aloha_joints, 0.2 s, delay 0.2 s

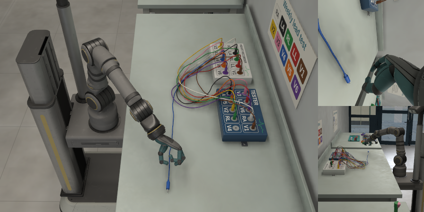R joints 36 0 -18 106 21 24 -78, 359 -392 934, -3 -62 -78, 100 -8 2, 10, tips 15 23 90, 15 55 92, 5 37 63. Torso joints 358. Base. Camera 331 -1053 1917, -1 69 -72, 100 1 -1
[0.632, 0.000, -0.314, 1.852, 0.367, 0.413, -1.356, 0.12, 0.015, 0.023, 0.090, 0.015, 0.055, 0.092, 0.005, 0.037, 0.063, 0.358, 0.000, 0.000, 0.000]

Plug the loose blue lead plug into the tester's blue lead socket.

[0.672, 0.062, -0.322, 1.925, 0.649, 0.300, -1.704, 0.12, 0.015, 0.024, 0.090, 0.015, 0.055, 0.091, 0.005, 0.037, 0.063, 0.358, 0.000, 0.000, 0.000]
